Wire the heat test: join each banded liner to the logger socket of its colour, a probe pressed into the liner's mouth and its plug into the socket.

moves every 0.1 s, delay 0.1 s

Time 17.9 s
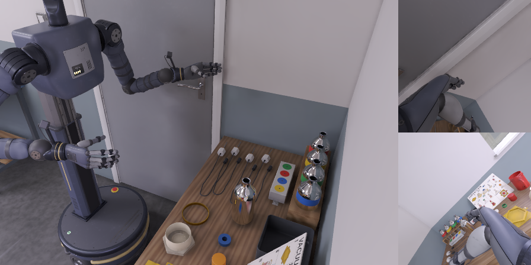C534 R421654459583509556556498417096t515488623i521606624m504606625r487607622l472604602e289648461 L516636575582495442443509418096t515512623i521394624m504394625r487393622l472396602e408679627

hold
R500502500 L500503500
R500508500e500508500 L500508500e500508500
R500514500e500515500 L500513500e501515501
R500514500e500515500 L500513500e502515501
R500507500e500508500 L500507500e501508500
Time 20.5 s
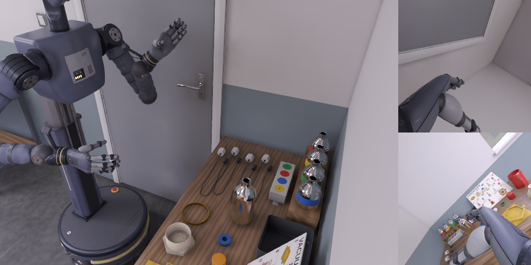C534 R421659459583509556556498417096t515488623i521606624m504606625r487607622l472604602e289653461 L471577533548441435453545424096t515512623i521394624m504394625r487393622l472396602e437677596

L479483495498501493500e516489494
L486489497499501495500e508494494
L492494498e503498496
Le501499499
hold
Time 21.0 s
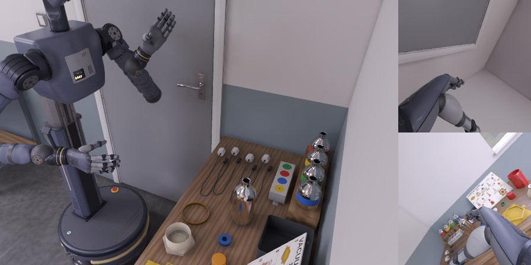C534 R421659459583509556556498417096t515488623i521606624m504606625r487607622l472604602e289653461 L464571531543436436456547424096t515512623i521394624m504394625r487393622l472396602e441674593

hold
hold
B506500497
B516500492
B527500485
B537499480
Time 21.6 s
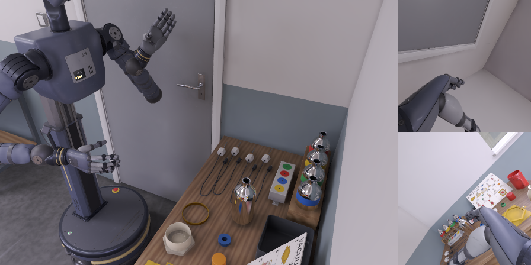C534 R423659455584509554554497416096t515488623i521606624m504606625r487607622l472604602e292653459 L468571526541436435454547424096t515512623i521394624m504394625r487393622l472396602e447674589

B547499475
R501501498 B554499472
B560498469
B564498465
B566498465
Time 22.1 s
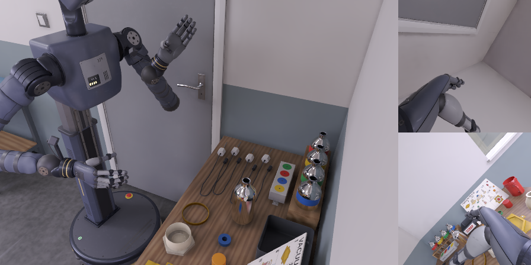C534 R437659432589509544545498410096t515488623i521606624m504606625r487607622l472604602e306653451 L489571497534436431446547430096t515512623i521394624m504394625r487393622l472396602e475674562

B566498466
L500500499 B564498466
B561498469
B555498472
B547499476
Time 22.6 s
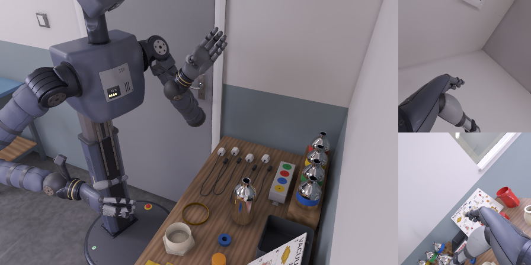C534 R448660406594509534534498406096t515488623i521606624m504606625r487607622l472604602e321653439 L507571465526436428438547437096t515512623i521394624m504394625r487393622l472396602e502674529

L498499502 B538499481
B528499485
R499499503 B517499491
hold
B501500505
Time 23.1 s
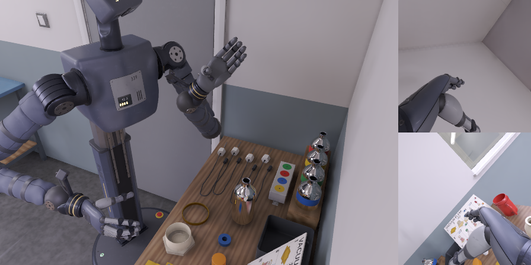C534 R453660392595509528529498404096t515488623i521606624m504606625r487607622l472604602e327653434 L515572447522436426435547441096t515512623i521394624m504394625r487393622l472396602e512674515

R498498502 L498499504 B499500512
B500500521
R502500499 B500500530
B500500538
L501500501 B500500545
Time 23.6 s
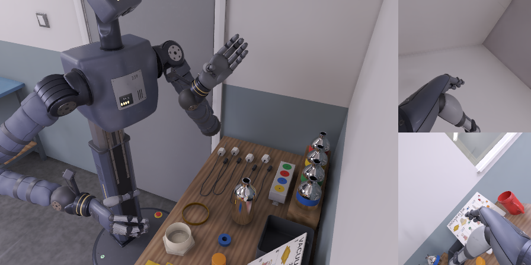C534 R463660396592509537537498407096t515488623i521606624m504606625r487607622l472604602e334653426 L520571457528436428440547435096t515512623i521394624m504394625r487393622l472396602e511674524

R500499502 B500500551
L500500502 B500500558
R501500500 B500500564
B500500569
B500500574
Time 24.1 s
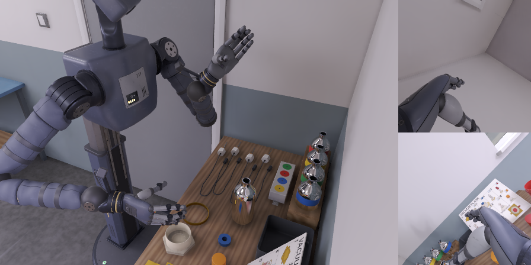C534 R485659408583509554555498416096t515488623i521606624m504606625r487607622l472604602e355654409 L529571479542436435454547424096t515512623i521394624m504394625r487393622l472396602e506674544

R500500501 L500499501 B500500577
B500500580
B500500582
B500500583
B500500583
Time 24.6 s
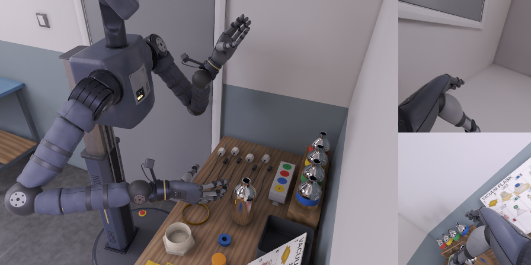C534 R512660432564509577577498436096t515488623i521606624m504606625r487607622l472604602e389654396 L533571513559436450479547414096t515512623i521394624m504394625r487393622l472396602e492674569

B500500582
L499500501 B500500581
B500500578
B500500575
B500500570
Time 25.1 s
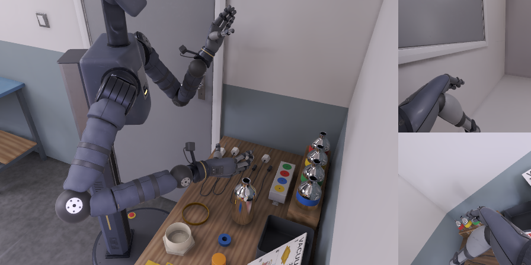C534 R532660464538509592593498462096t515488623i521606624m504606625r487607622l472604602e424654392 L527571548571436470505547412096t515512623i521394624m504394625r487393622l472396602e472674589

L500500499 B500500566
B500500560
B500500554
B500500547
B500500539
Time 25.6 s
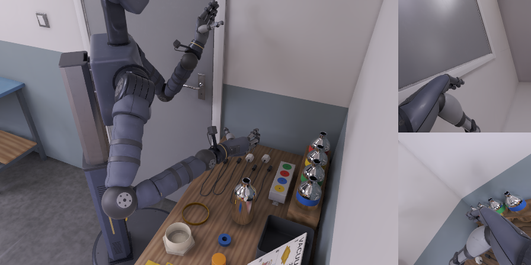C534 R540660494514509599599498486096t515488623i521606624m504606625r487607622l472604602e450654397 L515571573576436489527547416096t515512623i521394624m504394625r487393622l472396602e453674599

B500500531
R500500499 L500500499 B500500524
R500500498 B500500516
L501500499
hold
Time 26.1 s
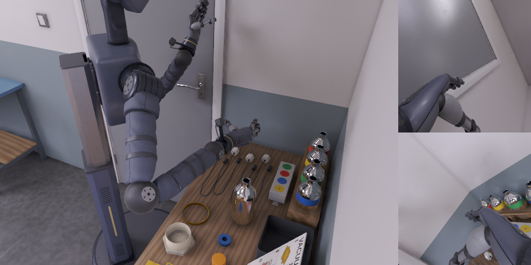C534 R541660503506509599600498494096t515488623i521606624m504606625r487607622l472604602e459653399 L510571581577436495533547418096t515512623i521394624m504394625r487393622l472396602e446674601

hold
hold
hold
hold
hold
Ri498500500m500487500r500495501
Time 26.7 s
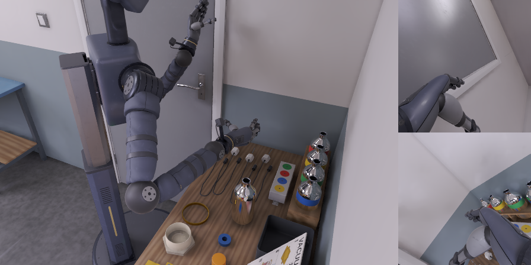C534 R541660503507509599600498494096t515488623i521606624m504606625r487607622l472604602e459653399 L511571581577436495533547418096t515512623i521394624m504394625r487393622l472396602e447674601

Ri496500500m500461491r500472499l501485506
Ri495500500m501444468r501440477l505454502
Rm502455454r502442452l507437477
Ri498500500m502478461r505468448l506454454
Rr502494469l504483458
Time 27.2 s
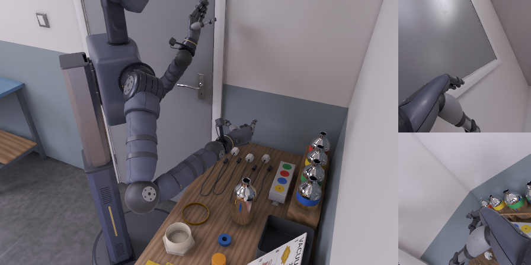C534 R541660503507509599600498494072t515488623i516604624m506545581r490540578l478539582e459653399 L511571580577436495533547418096t515512623i521394624m504394625r487393622l472396602e447674601

Rr500500489l501499481
Rm500500498l500502495
Rr500500499l501500498
R501504501499500501500r500500499
R503511503496501502500l500500498
R506519506493502503500
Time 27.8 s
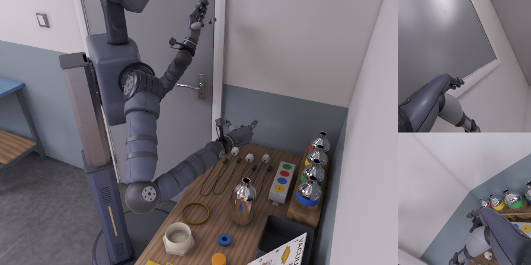C534 R541661503507511599600499493072t515488623i515606624m506544574r490540566l479538561e459654400 L510571580577436495533547418096t515512623i521394624m504394625r487393622l472396602e447674601

R508528509490502505500
R510535512487503507500e509518515
R512540514485504508500e512520519
R512543516483505509500e514523524
R512544518481505509500e517523528
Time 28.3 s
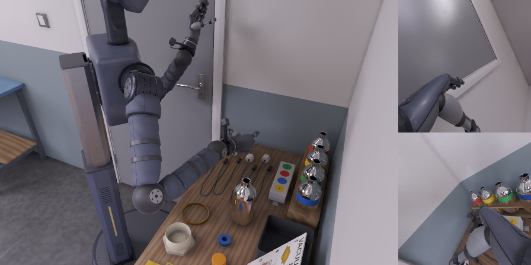C534 R547680509509533594599508487072t515488623i515606624m506544574r490540566l478539559e464665409 L511571580577436495533547418096t515512623i521394624m504394625r487393622l472396602e447674601

R512542519479505508500e521523531
R511538520478505508500e524521534
R511532519478506507500e526518536
R511525518478506505500e528514536
R510517517478506503500e528511536
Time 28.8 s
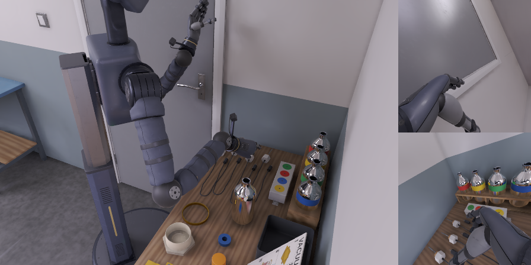C534 R554703519511570570595515471072t515488623i515606624m506544574r490540566l478539559e478675427 L511571580577436495533547418096t515512623i521394624m504394625r487393622l472396602e447674601

R509510515480507502500e527507535
R508503512482507500500e525504532
R507498509484506499500e522502528
R506496507487505499500e518500524
R504495506490505499500e514499519
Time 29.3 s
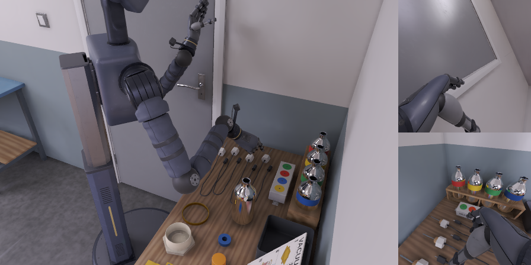C534 R558705524517587546591505458072t515488623i515606624m506544574r490540566l478539559e490677443 L511571581577436495533547418096t515512623i521394624m504394625r487393622l472396602e447674601

R503495504494503499500e510499512
R501497502497501499500e505499506
hold
hold
hold
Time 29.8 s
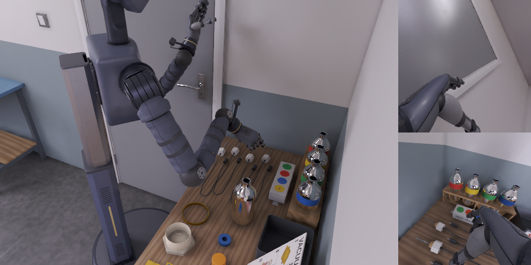C534 R559704525519591538589500454072t515488623i515606624m506544574r490540566l478539559e493677447 L510571580577436495533547418096t515512623i521394624m504394625r487393622l472396602e447674601

hold
R500505500t500506502i500494502
R500511499t500512501i500489501
R500513499i500488501
R500512500t500510499i500489496
R500513500t500509495i500488488
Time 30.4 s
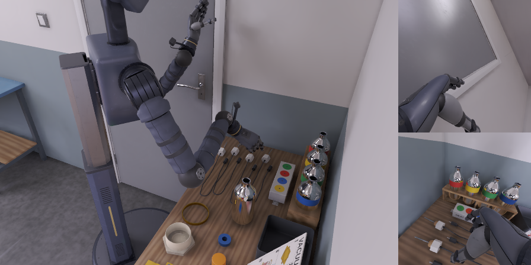C534 R559708525519591538589500454054t515499624i515593625m506544574r490540566l478539559e491678446 L511571580577436495533547418096t515512623i521394624m504394625r487393622l472396602e447674601

R500513501t500511488i500487483
R499513500t501512484i501489487
R499512500t501510487i501490494
R500512500500501500500t501512493i501492499
R500512500t499504498i500498499m500500499e500500500
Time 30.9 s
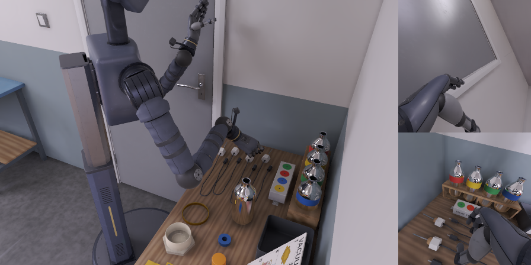C534 R559715525519591538589500454027t517517608i516573608m506544574r490540566l478539559e489679447 L511571580577436495533547418096t515512623i521394624m504394625r487393622l472396602e447674601

R500513500t501514496i502489495m500500497r500501498l501501498
R500513499t500501500i500498500m500499500r499500500l501500500
R500512500t501500500m500500501r500500501
R500512500t500497500i500501501r500500501
R500512500t500500501i500501500
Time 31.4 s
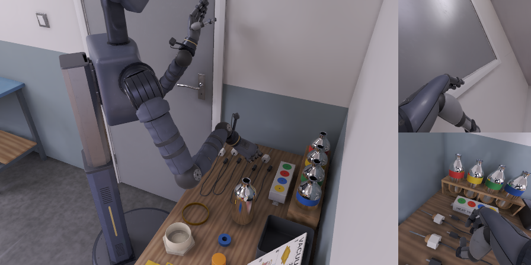C534 R559722525520591538589500454017t517524606i517568608m506543574r490540566l479539559e488679447 L511571580577436495533547418096t515512623i521394624m504394625r487393622l472396602e447674601

R500513500t500501500i500501500
R500513500
R499513500
R499512500
R500510500
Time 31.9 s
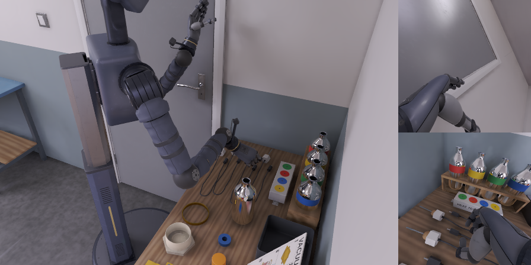C534 R559729525520591538589500454016t517525606i517569607m506544574r490540566l479539559e487680449 L511571580577436495533547418096t515512623i521394624m504394625r487393622l472396602e447674601

R500506500
hold
hold
R500500500
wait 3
R506506503
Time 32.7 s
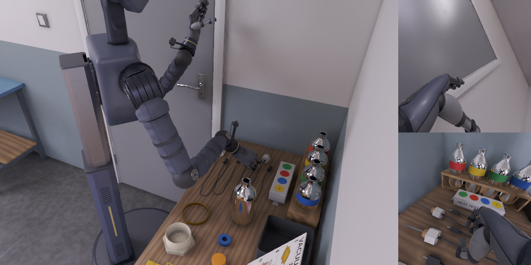C534 R559731525520591538589500454016t517525606i517569607m506544574r490540566l479539559e486680449 L511571581577436495533547418096t515512623i521394624m504394625r487393622l472396602e447674601

R513512506
R515516508
R514519508500501500500e509499515
R510520505
R506519502
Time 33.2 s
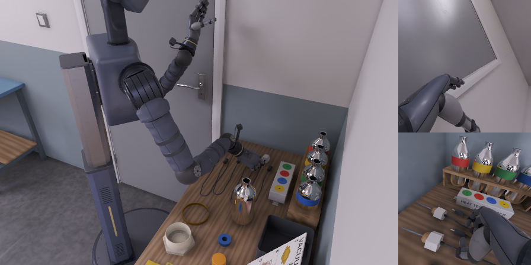C534 R566739528520591537588500453016t517525606i517569607m506544574r490540566l479539559e490680456 L511571581577436495533547418096t515512623i521394624m504394625r487393622l472396602e447674601

R502515500
R500511500
R499506500
hold
hold
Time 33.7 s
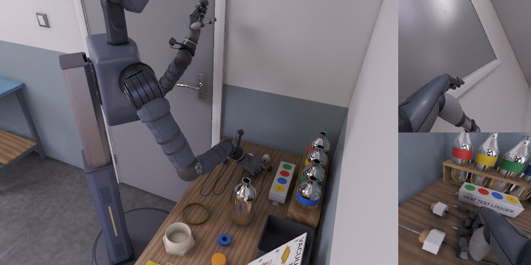C534 R567745529520591537588500453016t517525606i517569607m506544574r490540566l479539559e490681458 L510571581577436495533547418096t515512623i521394624m504394625r487393622l472396602e447674601

hold
R500502500t500505500i500495500
R500503500
R500503500
Ri500495500
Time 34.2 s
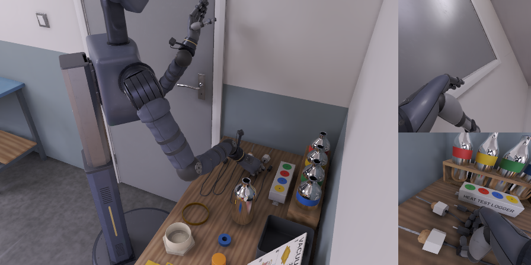C534 R567746528520591537588500453010t517529606i518565607m506544574r490540566l479539559e490681459 L510571580577436495533547418096t515512623i521394624m504394625r487393622l472396602e447674601

Rt500502500
Rt500502500i500495500
Rt500503500i500495500
Rt500499500i500499500
R499498500t501503499i501497499m500500499r500500499
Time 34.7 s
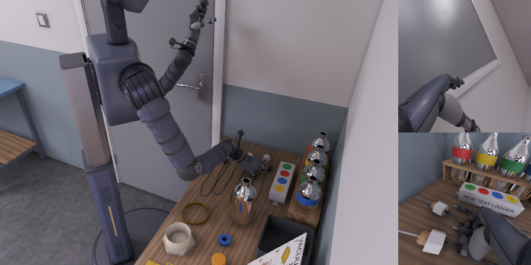C534 R567746528520591537588500453007t517530607i518561608m506544574r490540566l479539559e490681459 L510571580577436495533547418096t515512623i521394624m504394625r487393622l472396602e447674601

R499495500t501507497i501493497m500500497r500500497l500500498
R500490500t501509496i502491496
R500486500t500509496m500500497r500500497l501500497
R500485500t500507497i501493497m500500497r500500497
R500487500t500504499i500495498m500500497r500500497l501501497
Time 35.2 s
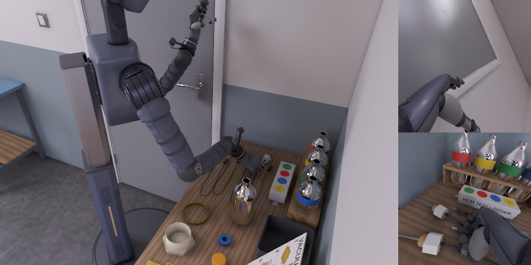C534 R567740528520591537588500453005t517532606i519560608m506544570r490540562l479539556e490681457 L511571581577436495533547418096t515512623i521394624m504394625r487393622l472396602e447674601

R500489501t501503499i500496499m500500497r500500497
R500491501i501496498m500500497r500500497l500500498
R501494500m500500497r500501498l500500498
Rl500501498
hold
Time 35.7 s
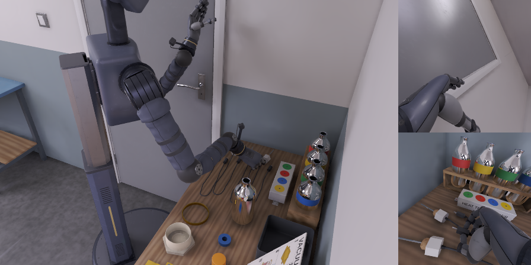C534 R567736528520591537588500453005t518532607i519560608m506544565r490541558l479540553e490680456 L511571581577436495533547418096t515512623i521394624m504394625r487393622l472396602e447674601

Rm500501499r499501499l500501499
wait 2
R500496498497498500500
R500492496493496499500
R501488494489494499500e511494495
R501486492486493499500
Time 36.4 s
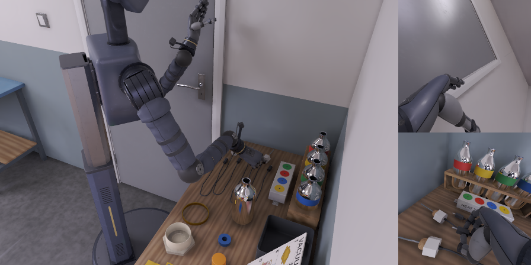C534 R567734526519594530591495458006t518532607i519560608m506545564r490542558l479541552e492679455 L510571580577436495533547418096t515512623i521394624m504394625r487393622l472396602e447674601

R502483491484492498500
R502483490484492498500
R502483490484492498500
R502483489483491499500
R502484489483491499500
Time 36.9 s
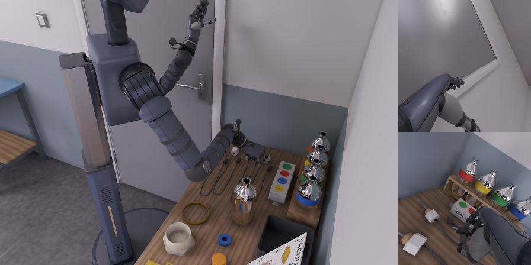C534 R568725520519598503595482476006t518532607i519560608m506545564r490542558l479541552e498675452 L510571581577436495533547418096t515512623i521394624m504394625r487393622l472396602e447674601

R503484489484492498500
R503486489484492498500
R503487489484491498500e512490495
R504489488483492499500e512489495
R504490489483492499500e511491496
